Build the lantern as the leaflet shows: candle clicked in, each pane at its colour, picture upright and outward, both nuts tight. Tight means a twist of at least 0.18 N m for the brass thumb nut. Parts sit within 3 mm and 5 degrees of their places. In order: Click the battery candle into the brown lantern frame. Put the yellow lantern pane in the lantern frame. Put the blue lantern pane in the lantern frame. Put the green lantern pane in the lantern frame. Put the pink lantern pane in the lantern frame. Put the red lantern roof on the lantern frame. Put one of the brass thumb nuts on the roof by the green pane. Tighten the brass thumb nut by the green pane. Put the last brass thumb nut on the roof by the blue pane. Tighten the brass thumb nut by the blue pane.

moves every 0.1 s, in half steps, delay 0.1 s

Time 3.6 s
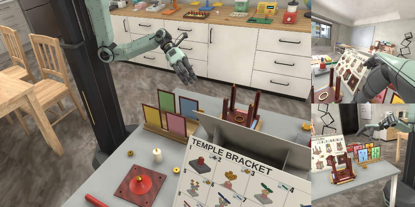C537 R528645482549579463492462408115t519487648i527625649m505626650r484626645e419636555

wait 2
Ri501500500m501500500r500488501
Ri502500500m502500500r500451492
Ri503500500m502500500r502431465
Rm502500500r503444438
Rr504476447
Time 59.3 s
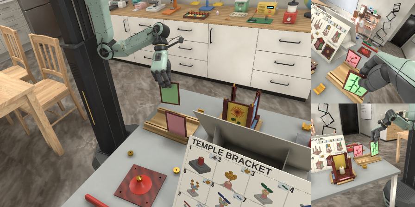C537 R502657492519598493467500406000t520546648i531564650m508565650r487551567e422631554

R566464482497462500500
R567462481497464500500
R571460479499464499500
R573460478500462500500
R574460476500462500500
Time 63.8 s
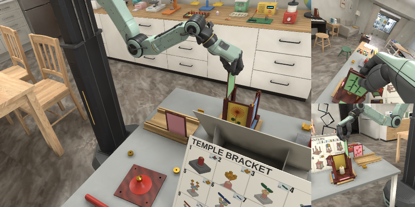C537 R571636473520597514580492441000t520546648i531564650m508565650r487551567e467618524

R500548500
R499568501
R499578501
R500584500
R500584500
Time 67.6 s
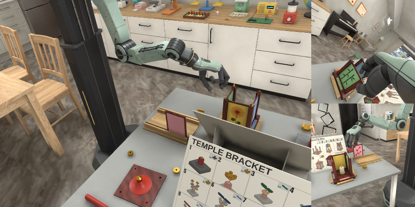C537 R550655472523596484597478505034t519530648i531583650m508582650r487548580e448627532

R440498491485468502500
R437500488485468502500
R433504484485468502500
R429506480483468503500
R423508474483468503500
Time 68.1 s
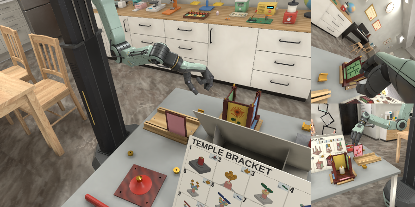C537 R530655467529593475590483541034t519530648i531583650m508582650r487548580e441628532

R417510469485468505500
R411514464485468505500
R408516458483468506500
R411520455486466506500
R418522456487466505500
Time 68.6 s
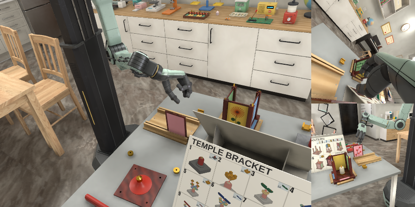C537 R506659456536589471572494569034t519530648i531583650m508582650r487548580e437627527

R438520467487468502500
R460518479490470502500
R478512488493478502500
R491508495496486502500
R497504497
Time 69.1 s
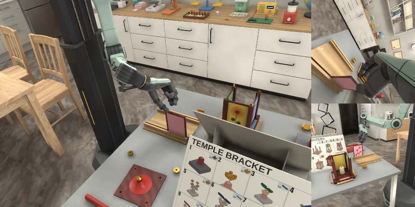C537 R498662452542587473555499583034t519530648i531583650m508582650r487548580e436625521

R499502499499498501500
hold
hold
R507514496
R517530491t500502500i500497500m500498500
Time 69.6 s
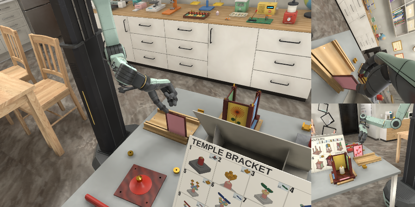C537 R499663452542587473555500584034t519530648i531583650m508582650r487548580e436625520

R522540488t500505500i500494500m500495500
R522544488i500494500
R518536489500502500500t500504500i500495500m500495500
R514526491t500500501i500499499m501500500
R507514496t500503499i500497499m500498499r500500499
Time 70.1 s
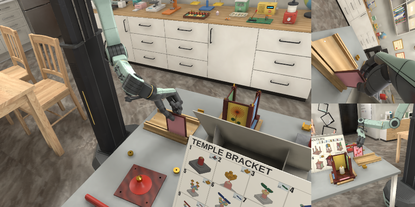C537 R504674448541587473555500583022t520535649i531575650m509577650r487548580e439624517

Rt499500500i500499500m500499500r500500501
Rt500501500i500501500m499500500r500500501
Rt500505500i499499500m500499500r500500499
Rt500501500i500499500m500499500r500500499
Rt500503500i500496500m500496500
Rt500504500i500496500m500496500r500500501
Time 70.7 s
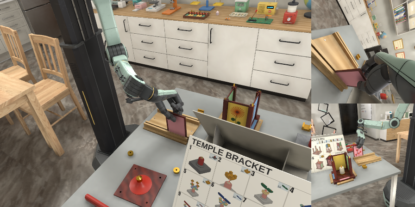C537 R504674448542587473555500583017t520538648i531574650m508575649r487548579e439624517

Rt500504500i500496500m500496500
Rt500504500i500496500m500496500
Rt500504500i500496500m500496500
Rt500504500i500495500m500496500
Rt500504500i500495500m500495500
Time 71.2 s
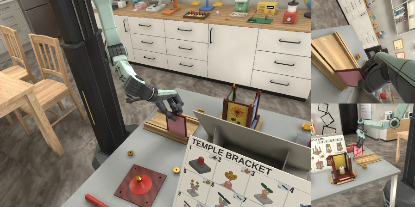C537 R504674448542587473555500583004t520545649i531567650m508568650r487548580e439624517

Rt500499500i500499500m500495500
Rt500501500i500499500m500498500
Rt500507498i499497499m500499499r500500499
Rt501512496i499495498m500498498r500500496
Rt501514495i499493497m499496497
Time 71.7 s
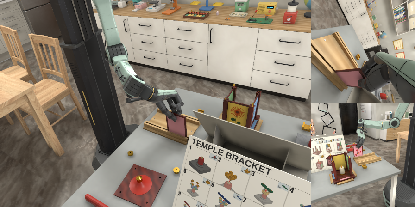C537 R504674448542587473555500583001t520545649i531565650m508565650r487548579e439624517

Rr500500496
Rt501512496m500495497r500500497
Ri498493498m500495498r500500497
Rr500501497
hold
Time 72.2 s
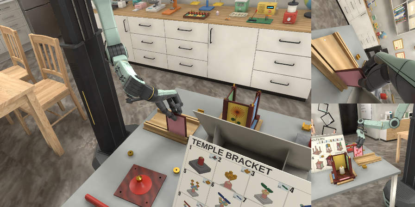C537 R504674449542587473555500583000t520547648i531565650m508565649r487548573e439624517

R500496500r500501497
R500476500
R501450501r500501497
R510424504499502499500
R520408508500504497500
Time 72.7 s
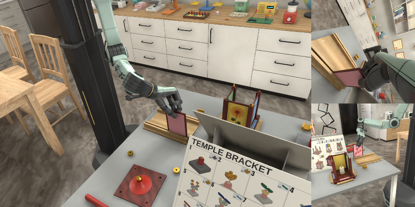C537 R505666449542587472556500583000t520547648i531564650m508565649r487550569e439624517

R542410517503504497500r500501499
R562418522504504496500
R576426524
R582434524501500496500
R586436522
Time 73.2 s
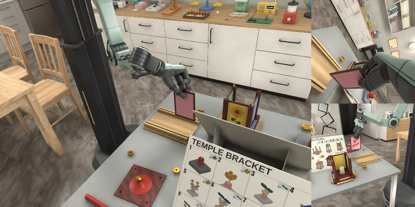C537 R522642454543586472558497581000t520547648i531564650m508565650r487551567e446621514

R587438521
R588440519499498499500
R591444519499496499500
R596452521499496499500
R597462525497496500500
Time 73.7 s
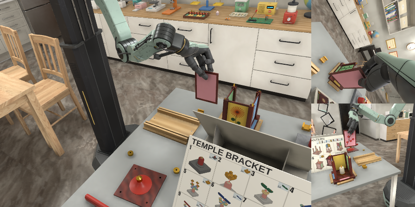C537 R547626460544586472557498582000t520547648i531564650m508565650r487551567e461614508

R600474530
R600486533
R599500540
R598512545500500500500
R591520546503500500500
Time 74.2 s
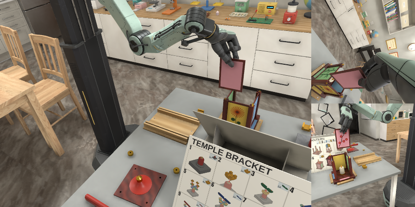C537 R573623469543586472556499583000t520547648i531564650m508565650r487551567e477606509

R579524544
R559522533503500497500
R538516521504498498500
R517508511
R504504504
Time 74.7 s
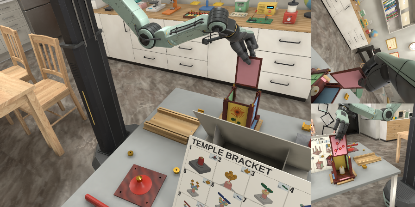C537 R590628478543587475555496583000t520547648i531564650m508565650r487551567e485601511

hold
R500500500501500499500
hold
hold
R500510500503500500500
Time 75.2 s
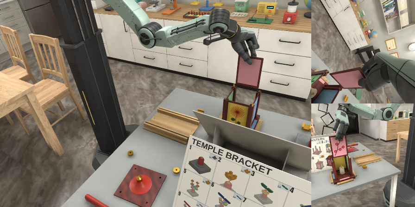C537 R590628478544587476555495583000t520547648i531564650m508565650r487551567e485602511

R501518499504498498500
R501518499503498500500
R500512500503498500500
R501508501
R500506500503500500500
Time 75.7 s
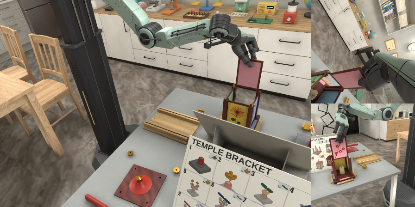C537 R591632478544587479554493584000t520547648i531564650m508565650r487551567e485601511

hold
R500500500500500500500
hold
hold
R500502500
R499506499
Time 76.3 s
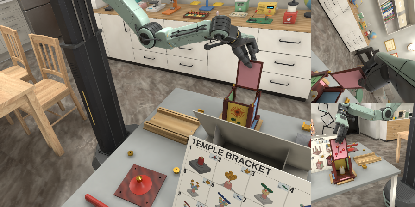C537 R591633478544587480554492584000t520547648i531564650m508565650r487551567e485601511

R499508499
R500508500
R500508500
R499508501
R499508501
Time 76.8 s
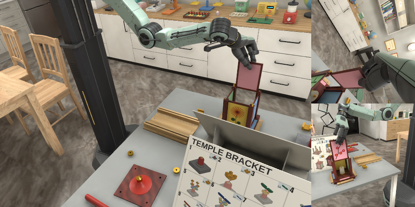C537 R591635478544587480554492584000t520547648i531564650m508565650r487551567e484602511

R500508500
R500506500
hold
hold
Rt502511497i498493497m499494497
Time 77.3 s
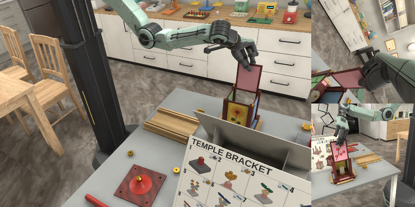C537 R591637478544587480554492584000t520547648i531564650m508565650r487551567e484602511

hold
R500512500
R500534500
R500556500
R500572500
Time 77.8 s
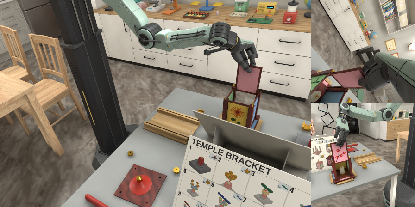C537 R591642478544587480554492584000t519546649i530564650m507565649r487551567e484603511

R500582500
R500584500
R499580501
R499570501
R500554500
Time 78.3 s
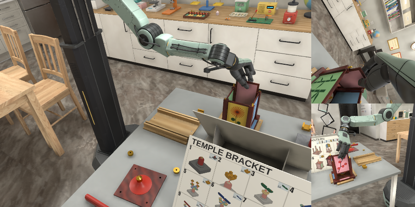C537 R591664478544587480554492584000t519546649i530564650m507565649r487551567e484602511

R500536500
R499520501t501506498i499496499m500497499
Rt499500500i500499500m500499500
R500500500t500499500i500501500m500501500
hold
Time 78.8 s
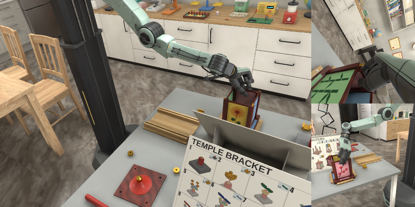C537 R591671478544587480554492584002t519545649i530566650m508566650r487551567e485601510

Rt500499500i500501500m500501500
Ri500501500m500501500
Rt500495500i500505500m500505500r500500501
Rt500494500i500508500m500507500r500498506
Rr500499506
Rr500499507
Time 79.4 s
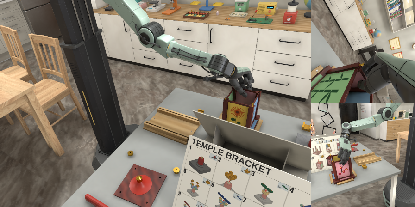C537 R591671478544587480554492584016t519538649i530574650m508574650r487550573e485601510

Rr500499506
Rr500499505
Rm501500500r500499503
hold
hold
R500476500
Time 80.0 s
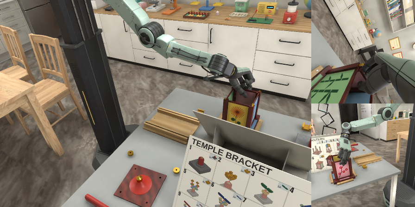C537 R591671478544587480554492584017t519538649i530574650m509574650r487548579e485601510

R499452499t500499500i500501500m500501500
R487442493499504499500t500496500i500504500m500505500
R477440487496508496500t500492500i500508500m500508500
R465444479497510494500t500490500i500510500m500510500
R444456464500512494500t500489500i500510500m500510500
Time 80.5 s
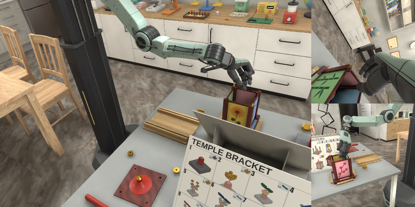C537 R585655474546585475559492581036t519529649i530584650m509584650r487548579e478608514

R422472452501514493500i500507500m500508500
R410486447503514494500
R409496448504516496500
R409502451504518496500
R408508452504520496500
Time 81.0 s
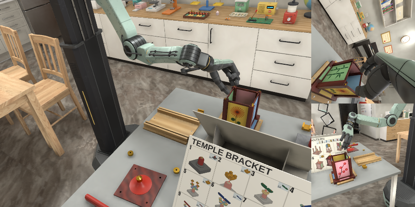C537 R560652460546583470570486570047t519523649i530589650m509590650r487548579e460618516

R406512454504522496500
R406516454503524497500
R408518455503526497500
R409518457503528497500
R409520457504532498500
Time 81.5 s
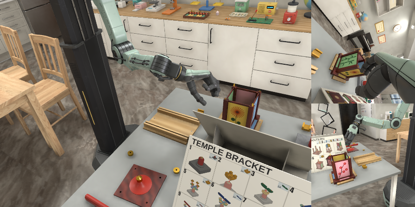C537 R537655449542583463582481553047t519523649i530589650m509590650r487548579e445625522

R411522455503534500500
R413524455500534500500
R415526451500534500500
R417526448501536501500
R419526446502536504500
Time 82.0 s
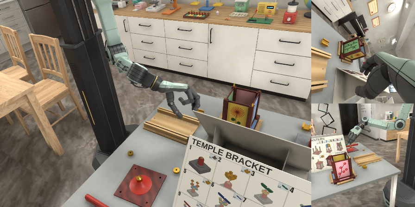C537 R510663434528584453596480520047t519523649i530589650m509590650r487548579e435628530

R420528442500536506500
R423528439500534506500
R424528438502534507500
R427528435502534507500
R430528432503532508500
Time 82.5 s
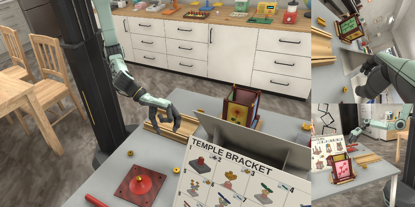C537 R490670419510586449598484492047t519523649i530589650m509590650r487548579e432628529

R432528429505530510500
R434528427505528510500
R438528426506526511500
R442530427508526512500
R454526438508522512500
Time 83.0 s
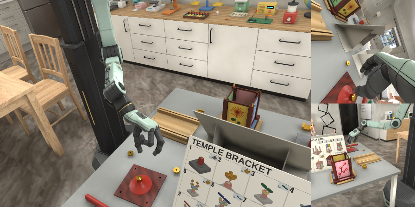C537 R471678399489589455594494466047t519523649i530589650m509590650r487548579e432624516

R469520457507516510500
R484512477506510505500
R493506490503506503500
hold
R500500500499500501500
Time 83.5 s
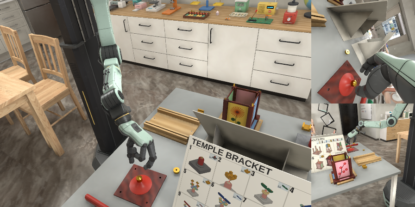C537 R465681393482590461590500457047t519523649i530589650m509590650r487548579e433621509

hold
hold
R498518490
R495536482t501504500i500497500m500498500
R491548478t501506500i500494500m500495500
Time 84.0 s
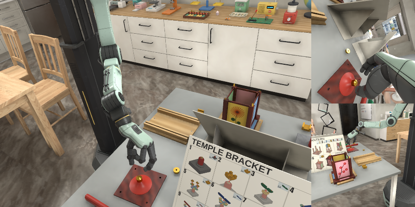C537 R465685391481590460590500457046t519524649i530588650m509590650r487548579e433620507

R491552478m500495500
R494544480t500503500m500495500
R495534485t500505499i500497499m500498499
R497518492t500501500i500499500m500499500
Rm500499500
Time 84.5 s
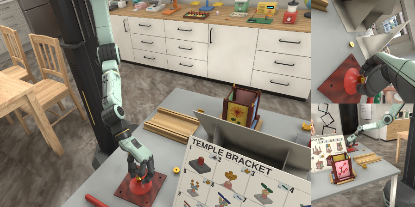C537 R463696386481590460590500457032t520531648i530582650m509584649r487548579e433615499

hold
Rt500501500i500498500
Rt500505500i500494500m500496500
Ri500494500m500495500
Rt500505500i500494500m500495500
Rt500504500i500494500m500495500
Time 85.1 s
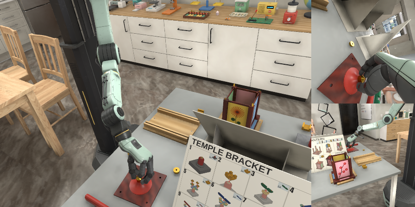C537 R463696386481590460590500457023t520535649i530576650m508578650r487548579e433615499

Rt500504500i500493500m500495500
Rt499500500i500499499m500495500
Rm500495500
Rt500505499i499494499m500499500
Rt501512497i499491498m499497498r500500498
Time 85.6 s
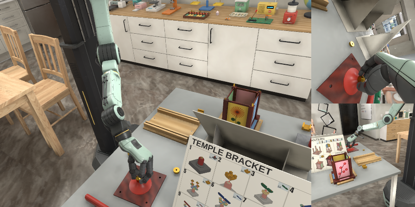C537 R463696386481590460590500457018t519536649i531573651m509573650r487548579e433615499

Rt501516496i499490498m499495497r500500496
hold
Rr500500496
Rt502516496i498490497m500495498r500500497
Rt502518495m500494498r500500497
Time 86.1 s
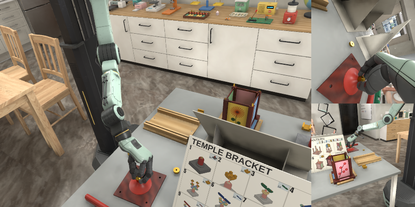C537 R463696386481590460590500457016t519537649i531572651m508572650r487548573e433615499

R500496500t502520494i498488496m500493497r500501497
R500476500r500501497
R501450501r500501497
R503426506497500500500r500501497
R506412511496500502500
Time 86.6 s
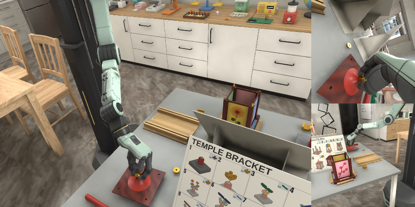C537 R463684387481589459590499457015t519538649i532572651m508573650r487550568e433618503

R509406519496502502500r500502499
R515404528496502502500
R524404539494502500500
R529408549494502500500
R535414557497504500500
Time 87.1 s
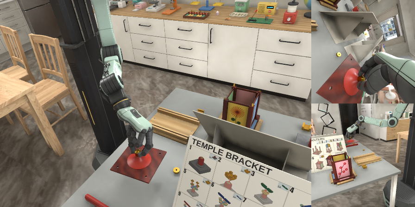C537 R468660396480587455590498456015t519538649i532572651m508573650r487552568e434623514

R542418564499504499500
R546424568497504497500
R551430569
R555436570499504499500
R561440570
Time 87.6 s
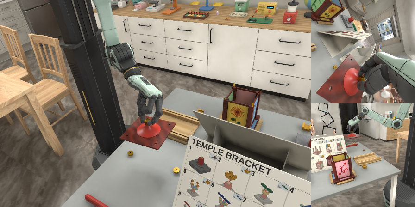C537 R481640414480586453588495453015t519538649i532572651m508573650r487552568e437627524

R566446573501504499500t504519494
R572452572501504499500
R577458569501502499500
R582464565501502499500
R588470561503502500500
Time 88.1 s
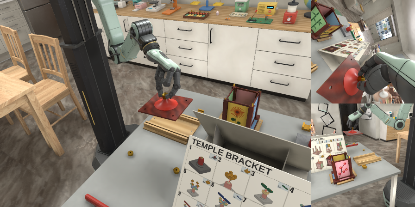C537 R503627435480587455586494450015t520538649i532572651m508573650r487552568e443627528

R593478556506502500500
R597486552
R599494546503500500500
R602502543504500501500
R603508539504500501500
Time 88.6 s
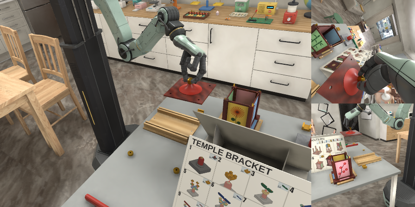C537 R528625447478588458586497448015t520538649i532572651m508572650r487552568e458623527

R603516533504500501500
R602522532504498501500
R600526530504498498500
R599532529504498498500
R597538530503498500500
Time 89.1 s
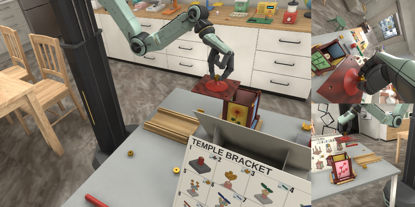C537 R559633457476589462586501448015t520538649i532572651m508572650r487552568e473616527

R594542531501500499500
R590544532501500499500
R586544534501500499500
R569536529500502497500
R545526522498502496500
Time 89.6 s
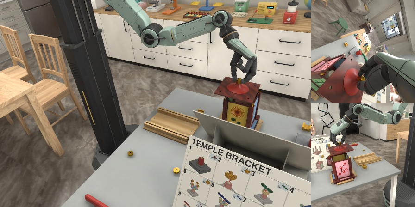C537 R580644465475590463585502447015t520538649i532572651m508572650r487552568e488607529

R523516513
R510506504500500497500
R503500500
R500500500500500497500
hold
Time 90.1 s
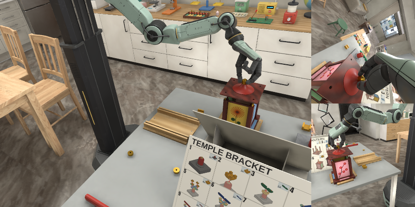C537 R584646466477590463584500446015t520538649i532572651m508572650r487552568e490606530

hold
hold
R499502499
R499506499501500499500
R499508501501502496500
R499508501501502496500
